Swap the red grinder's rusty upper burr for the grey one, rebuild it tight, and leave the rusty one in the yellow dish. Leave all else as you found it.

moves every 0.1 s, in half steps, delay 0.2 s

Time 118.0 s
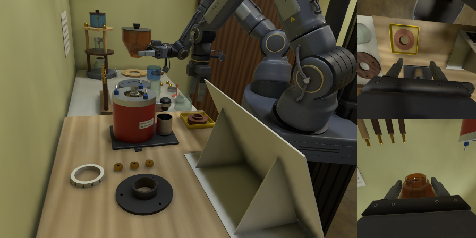C525 R457553522415500448552500415079e545484546 L523581477500600501529501404072e556466437

L476410424
L476408422
L476412422
L475418420
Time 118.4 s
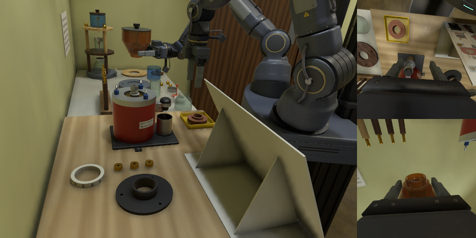C525 R457553522415500448552500415079e545484546 L518563462500600501529501404072e561457419

L471434407
L467456397
L463482389
L464502387
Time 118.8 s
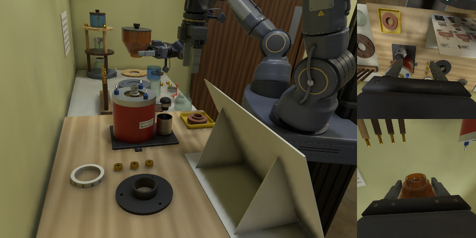C525 R457552522415500448552500415079e545484546 L512548445500600501528501404072e568454403

L465522392
L467534393
L466544395
L467548397
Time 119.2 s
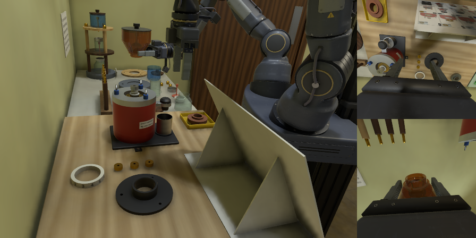C525 R457552522415500448552500415079e545484546 L505549422500600501528501404072e569454394

L468550400
L468550400
L467550397
L467550397
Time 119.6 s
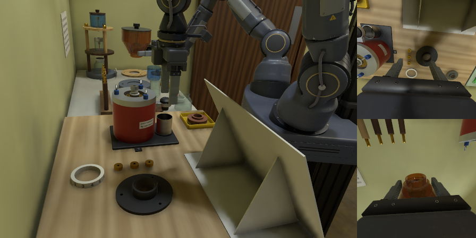C525 R457552522415500448552500415079e545484546 L498559401501600501528501404072e563457391

L467550397
L468550400
L467550402
L467550397
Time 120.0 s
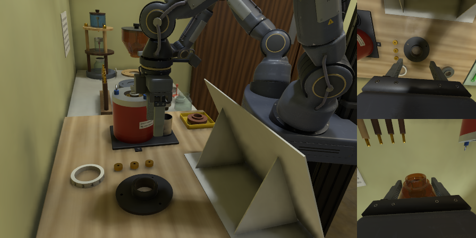C525 R457552522415500448552500415079e545484546 L490571378500600501528501404072e551464385

L466550399
L467550397
L468550400
L468548400
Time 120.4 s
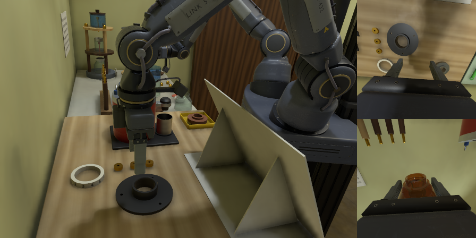C525 R457552522415500448552500415079e545484546 L483581360501600501528501404072e543472379

L468550400
L468550400
L466550399
L467548403
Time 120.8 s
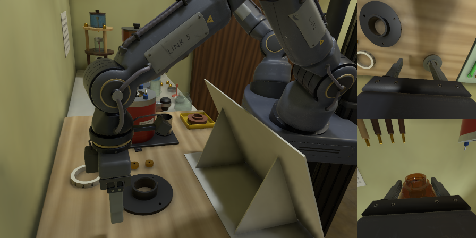C525 R457552522415500448552500415079e545484546 L476591339501600501528501404072e535486369

L475546420
L482542442
L491524473
L497508490
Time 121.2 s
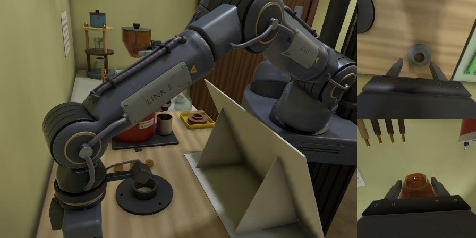C525 R457552521415500448552500415079e545484546 L470601321501600501528501404072e529505360

hold
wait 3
L501498503
L502496505
hold
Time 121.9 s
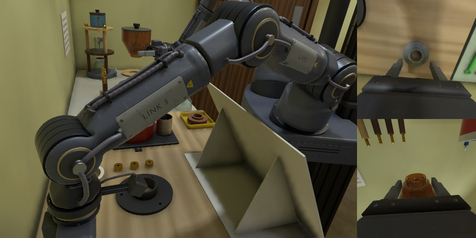C525 R457552521415500448552500415079e545484546 L469604318500600501528500404072e528510358

hold
hold
L507516503
L513534505
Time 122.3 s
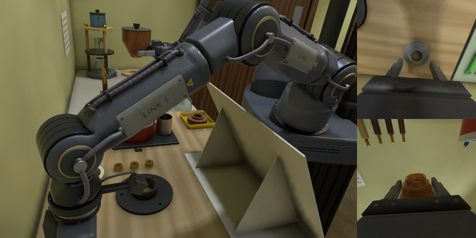C525 R457552521415500448552500415079e545484546 L469603319500600501528500404072e528510358

L513544505
L506540502499500502500
L502526501
hold
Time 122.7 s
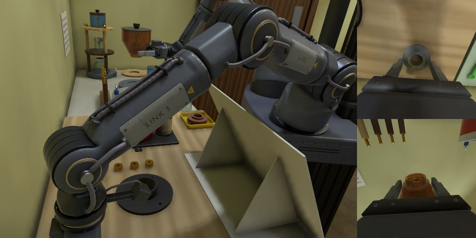C525 R457552521415500448552500415079e545484546 L471609320500600501528500404072e528512358

hold
L502498501500500500468
hold
hold
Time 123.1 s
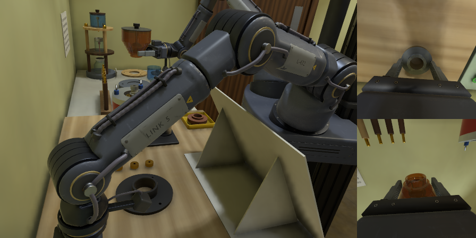C525 R457552521415500448552500415079e545484546 L471613320500600500528500404072e527514357

hold
hold
hold
hold
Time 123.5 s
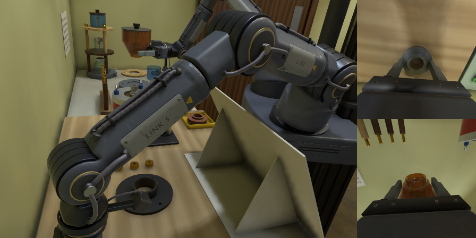C525 R457552521415500448552500415079e545484546 L471613320500600500528500404055e527514357

hold
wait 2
L503470508
L503444520
L499430553
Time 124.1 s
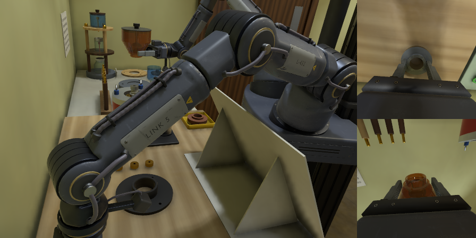C525 R457552521415500448552500415079e545484546 L471613320500600500528500404050e527512358

L501436586
L500442605
L500442611
L500444611
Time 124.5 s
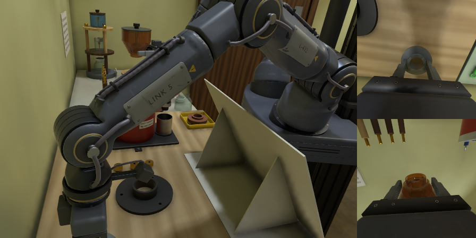C525 R457552521415500448552500415079e545484546 L471602329500600500528500404050e529501363

L500446610
L498444611
L500444610
L502446606
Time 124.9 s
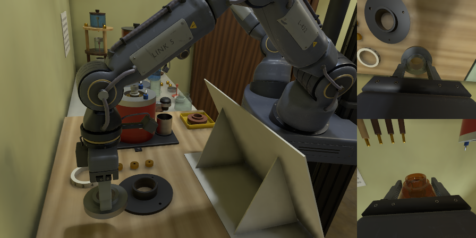C525 R457552521415500448552500415079e545484546 L470591351499600500529500404050e531487374

L500446610
L498446611
L500446610
L500446610
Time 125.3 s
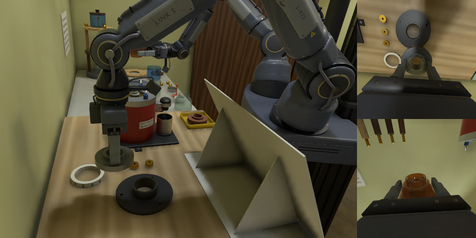C525 R457552522415500448552500415079e545484546 L470579376500600500529500404050e535476388

L501448608
L500446610
L500446605
L499450607
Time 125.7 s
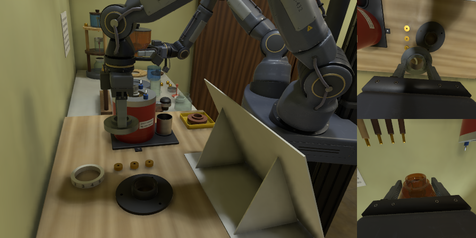C525 R457552522415500448552500415079e545484546 L470569399500600500529500404050e539471398

L499454613
L500466611
L500474616
L500486616
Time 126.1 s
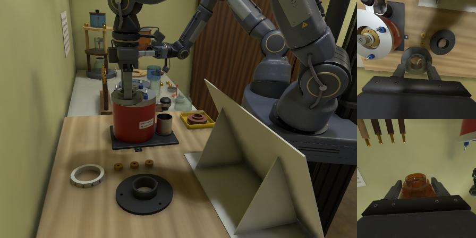C525 R457552522415500448552500415079e545484546 L469561418500600500529500404050e540469405

L499494618
L500504610
L501512601
L501528563
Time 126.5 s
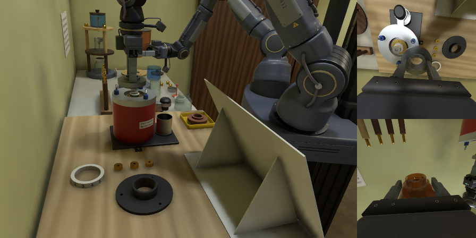C525 R457553522415500448552500415079e545484546 L469558442500600500529500404050e538472417

L501536526
L501526503
hold
hold
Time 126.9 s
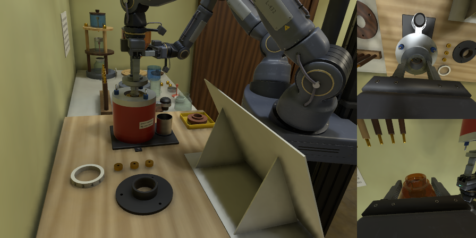C525 R457553522415500448552500415079e545484546 L468563457500600500529500404050e536477426

hold
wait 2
L502498494
hold
L502496494
